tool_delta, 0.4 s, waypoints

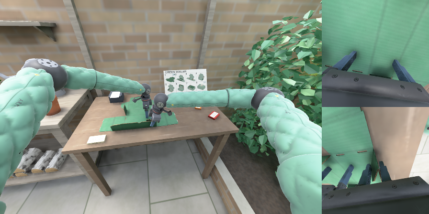R -63 534 579, -31 94 12, 14 17 -97, 24. L -117 565 738, 0 100 0, -15 0 99, 104. Base. Head -9 34. Camera 1380, 0 57 82, 100 0 0

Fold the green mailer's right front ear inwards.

R499501500500500500490 L500498519500500500501 B500500500 E500500
